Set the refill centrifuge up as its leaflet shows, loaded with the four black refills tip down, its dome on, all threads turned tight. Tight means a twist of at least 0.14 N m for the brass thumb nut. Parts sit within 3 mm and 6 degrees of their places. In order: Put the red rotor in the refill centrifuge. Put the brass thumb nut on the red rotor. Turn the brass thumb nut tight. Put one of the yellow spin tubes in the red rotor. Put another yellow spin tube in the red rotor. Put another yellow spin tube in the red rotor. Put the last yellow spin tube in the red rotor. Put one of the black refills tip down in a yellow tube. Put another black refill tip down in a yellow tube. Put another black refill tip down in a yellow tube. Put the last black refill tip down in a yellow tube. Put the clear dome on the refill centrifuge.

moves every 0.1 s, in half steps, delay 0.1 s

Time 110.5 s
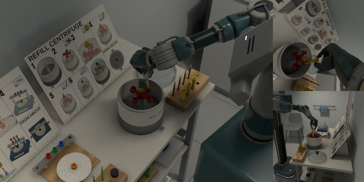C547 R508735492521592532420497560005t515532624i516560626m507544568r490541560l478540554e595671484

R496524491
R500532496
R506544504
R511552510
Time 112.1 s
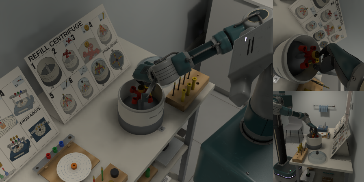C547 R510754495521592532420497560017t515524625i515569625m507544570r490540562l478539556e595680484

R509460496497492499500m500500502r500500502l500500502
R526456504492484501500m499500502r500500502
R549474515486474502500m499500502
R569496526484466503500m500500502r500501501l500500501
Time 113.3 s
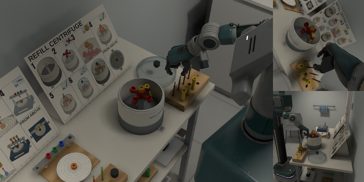C547 R541750508505599514401504510017t515525625i515569625m506543574r490540566l478539560e634673473

R571506531484462503500
R563512527484466503500
R546526519488474503500
R528532509494484501500
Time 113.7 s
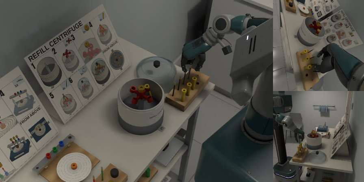C547 R555752515501600504401501485017t515525625i515569625m506543574r490540566l478539560e636675471

R514522502497492499500
R504508500
hold
R501500497500500500500
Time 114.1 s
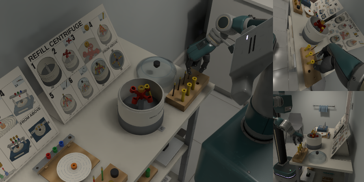C547 R559757517500600500403500477017t515525625i515569625m506543574r490540566l478539560e634677472

hold
hold
R499514494
R499528492
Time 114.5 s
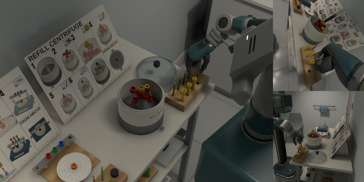C547 R559757517500600500403500477017t515525625i515569625m506543574r490540566l478539560e634677472

R498534495e486506508
R498530496t500504500i500497500e484504509
R498526496t500506500i500495500
R502526495t500506500i500495500
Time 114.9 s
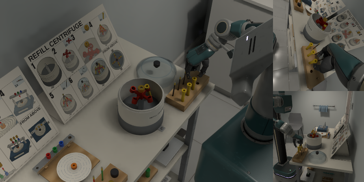C547 R558763517500600500403500477015t515526625i515568626m506543574r490540566l478539560e632678474

R501516497t500505500i500494500
Rt500505500i500494500
Rt500505500i501494500
Rt500503499i500497499
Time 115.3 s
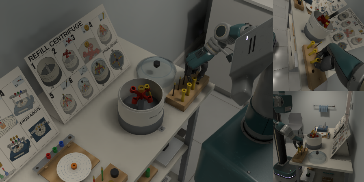C547 R559767517500600500403500477006t515532625i515562626m506543574r490540566l478539560e631679474

Rt501507497i501493497m500500497r500500498l501501498
Rr500500497
Rt500509498i501492498m500500497l501500497
R498490496m500500497r500500497l500500498
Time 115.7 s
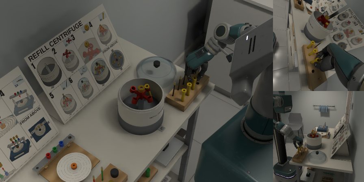C547 R559767517500600500403500477005t515533624i515561625m506544572r490541564l479539558e631679474

R498478496
R498456496t501508498m500500497r500500497l500500498
R501434497
R499410498m500500497r499501498l500501498
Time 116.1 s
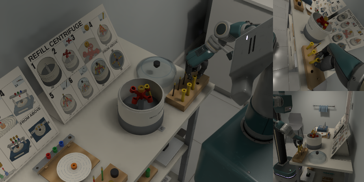C547 R558763516500600500403500477005t515533625i515561626m506544569r490540561l479539556e632678473

R496392495
R482390489500498500500
R462404480503494501500m500500499r500501499l500501499
R443426471507484506500
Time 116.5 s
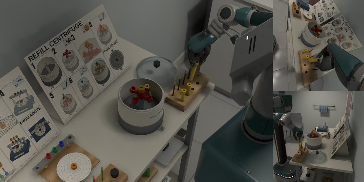C547 R557743516500600500403500477004t515534625i516560626m506544566r490541559l478540554e637674471

R433446464512474508500e479486512
R425460460514466511500e473486517
R417468457517464512500e465488520
R408472452517464512500e460492523
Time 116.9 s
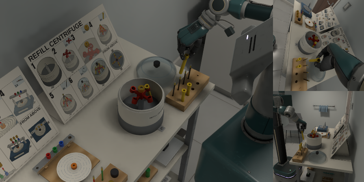C547 R544731510494600507408498462004t515534625i516560626m506544566r490542558l478541553e634671473

R404472449517464512500e451494527
R402472448516464515500e446494527
R403476450516464515500e437488526
R403476450517464512500e436492524
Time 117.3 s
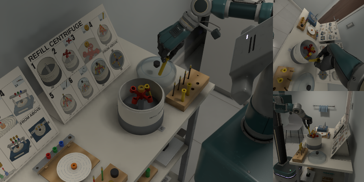C547 R525725500482597516421495439004t515534625i516560626m506544566r490542558l478541553e624670478

R406476453517466512500e436498523
R422492459514472511500e440500518
R453520473508482507500
R479530488503492503500
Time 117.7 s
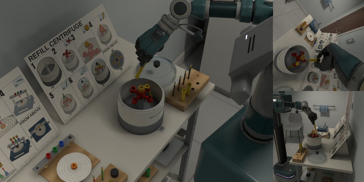C547 R506722491470593520438497422004t515534625i516560626m506544566r490542558l478541553e611668482

R495518494501498502500
R498508495
hold
hold
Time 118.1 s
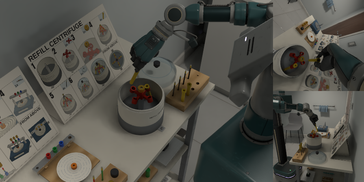C547 R503726490468592520440497420004t515534625i516560626m506544566r490542558l478541553e608670482

hold
R498502496508504494500
R497508493516510486500
R493510490519512483500
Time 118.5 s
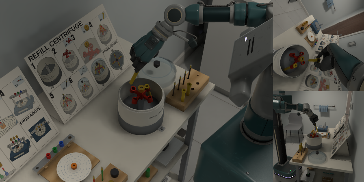C547 R503727490469593522440499420004t515534625i516560626m506544566r490542558l478541553e608669483

R494512492519512485500
R498520495513508490500
R500526496
R501530497
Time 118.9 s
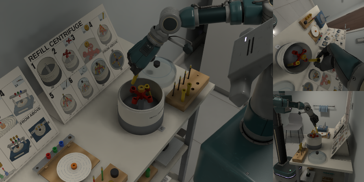C547 R502729489481592535434515426004t515534625i516560626m506544566r490542558l478541553e604665483

R503526497
R500520496
R499514498
R497512499
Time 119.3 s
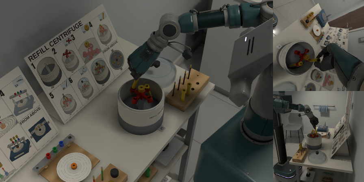C547 R503735489481592535434515426004t515534625i516560626m506544566r490542558l478541553e604667483

R497510499
hold
hold
hold
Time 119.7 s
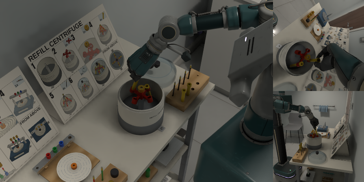C547 R502737490481592535434515426004t515534625i516560626m506544566r490542558l478541553e603668483

hold
R498510496e492500501
R497522497
R494538501
R490548507
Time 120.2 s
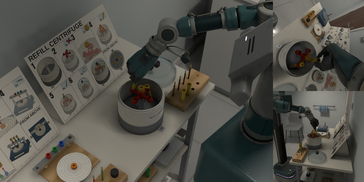C547 R502740490481592535434515426004t515534625i516560626m506544566r490542558l478541553e602668484

R485554511
R484554509t501505499i501495499
R487544506t500502500i500498500e477518504
R492530501t500499500i500501500
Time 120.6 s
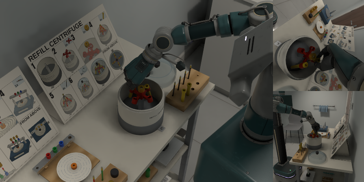C547 R499751492481592535434515426004t515533625i516560626m506544566r490542558l478541553e598674484

R496512500t500499500
R499506498t500499500i500503500
Rt500498500i500502500
R499500498t500495499i499505499m500500501r500500501l500500501
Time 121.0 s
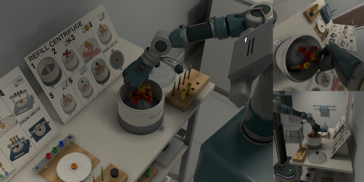C547 R498754493481592535434515426007t515531625i516563626m506544566r490542558l478541553e595675484

Rt500493499i499507499m500499505r500499504
Ri500505500r500499505l501497503
Rt500498500i500502500m500500505r500499505l501498503
R506478493m500500502r500499503l501499503
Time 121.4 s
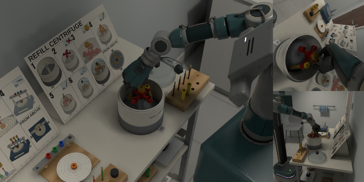C547 R498754493481592535434515426017t515525624i515569625m506543570r490541563l479539555e595675484

R515444484m500500502r500500502l500500502
R528418480m500500502r500500502l500500502
R542412481l500500502
R550426488500506500500e562472487
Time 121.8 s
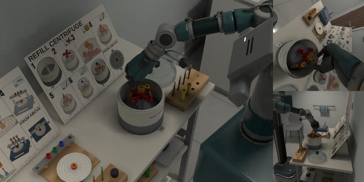C547 R502743490481591536434515426016t515525624i515569625m507543573r490540566l479539558e600671484

R550448495498514501500e561478485
R547472501498524501500e552484485
R542488505497534503500
R538498507497540503500
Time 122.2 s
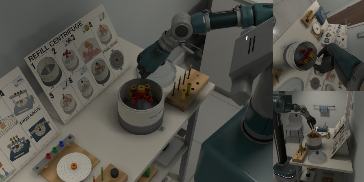C547 R512733490484592537426514434016t515525624i515569625m507543574r490540566l479539559e613666481

R541504508498542505500
R543510511500542504500
R544514515498540505500
R545520517497540503500
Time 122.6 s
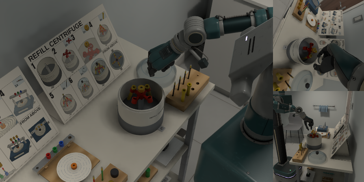C547 R521735493492592539409510459016t515525624i515569625m507543574r490540566l479539559e623667478

R548526518497542503500
R548528518499542503500
R550528519500542504500
R550528519500540504500
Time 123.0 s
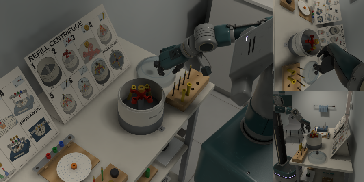C547 R531740498501592538401507486016t515525624i515569625m507543574r490540566l479539559e631670474

R548528520498540505500
R548528520497542503500
R549526522497542503500
R549526522500542504500
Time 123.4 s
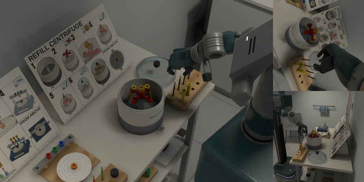C547 R541746503509593535401503515016t515525624i515569625m507543574r490540566l479539559e637673471

R547526521500540504500
R542534516499536503500
R532544512499526503500
R520542506501516502500
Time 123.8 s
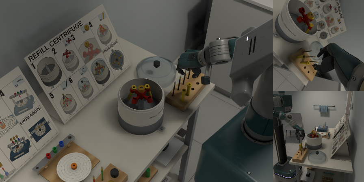C547 R551752507515594531409501541016t515525624i515569625m507543574r490540566l479539559e641675468

R510524502
R502508499500502500500
hold
hold
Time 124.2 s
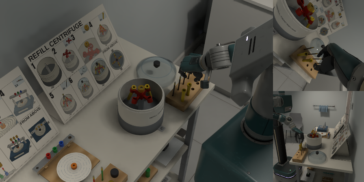C547 R553757508515594530411500545016t515525624i515569625m507543574r490540566l479539559e641676468

hold
R498512496e493496508
R499528498
R499532498
R501530497t500502500i500498500
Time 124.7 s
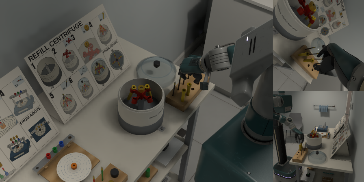C547 R552760508515594530411500545016t515525624i515569625m507543574r490540566l479539559e639676470

R500528496t500505500i500496500
R498526496i500496500
R499516498t500504500i500496500
R499504498t500504500i500496500
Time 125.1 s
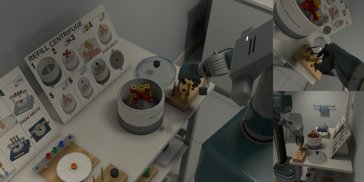C547 R552766508516594530411500545011t515529624i515566625m507543574r490540566l479539559e636678471

Ri500496500
Rt500504500i500495500
Rt500501500i500499500
Rt500505498i501495498m500500499r500500498l500500499
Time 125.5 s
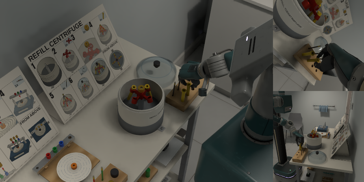C547 R552767508515594530411500545006t515532625i515562626m507543574r490540566l479539559e636678471

Rt501506498i501494498m500500497r500500497l501500497
R501492497t501507498i501493498
R501480497m500500497r500500497l501501497
R499460498m500500497r500500497
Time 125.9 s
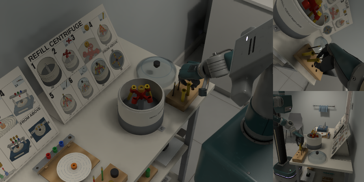C547 R552767508516594530411500545005t515533624i516561625m507543571r490540564l479539557e636678471

R499438498m500500497r500500497l500500498
R499416498m500500497r500500497l500500498
R498398496
R485392491500502500500m500501498r500501498l500501499
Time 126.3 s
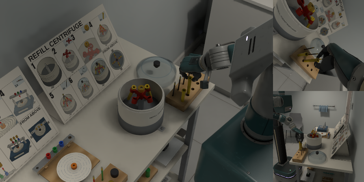C547 R552755509515594531411500545005t515532624i516561625m507544568r490540560l479540554e641676468

R461398482498502501500
R437416472492506506500
R418434465483510512500e451472533
R407448461479514516500
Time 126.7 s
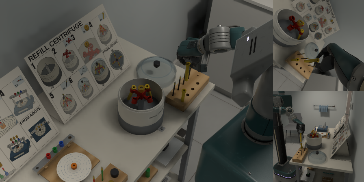C547 R546735505514595528412499547005t515532624i516561625m507545566r490541559l479541553e640673468

R402458459479514516500
R401468455479514516500
R399470456481514515500
R399470456481514515500e420482532
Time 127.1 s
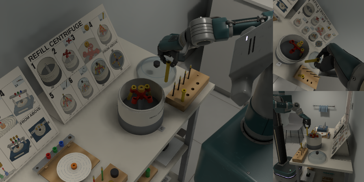C547 R526727497505599512417498555005t515532624i516561625m507545566r490541558l479541553e626667476

R399472456481514515500e416482527
R417488463484510514500e434490519
R447516476491506509500e455504512
R476528487
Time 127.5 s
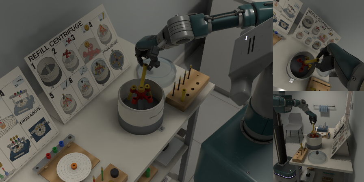C547 R506722488496600499422498563005t515532624i516561625m507545566r490541558l479541553e610664482

R492520493499502503500
R498506496
hold
hold
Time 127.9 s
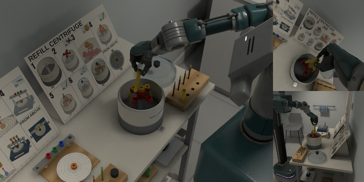C547 R503726486494600497423497564005t515532624i516561625m507545566r490541558l479541553e607666483

R499514492
R500530489
R500534491
R502528495
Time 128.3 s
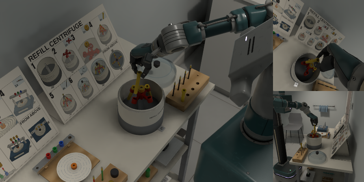C547 R503729486494600497423497564005t515532624i516561625m507545566r490541558l479541553e606667483

R501520497
R500514496
R498510495
R497510493
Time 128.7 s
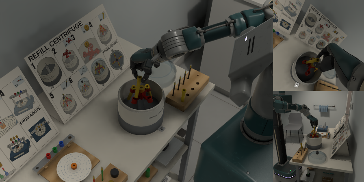C547 R503734485494600497423497564005t515532624i516561625m507545566r490541558l479541553e606669483

hold
hold
hold
R500510500
